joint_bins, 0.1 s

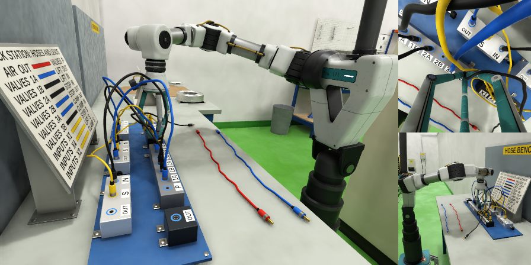R joints 115 36 -112 81 -73 82 -56, 611 -152 89, 1 0 -100, 12 -99 0, 5, tips 0 -9 200, 8 6 199, -6 4 199. Torso joints 281. Base. Camera 682 523 354, -29 -89 -35, -96 29 6

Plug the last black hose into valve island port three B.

128 128 128 128 128 128 128 0 128 128 128 128 128 128 128 128 128 128 128 128 128
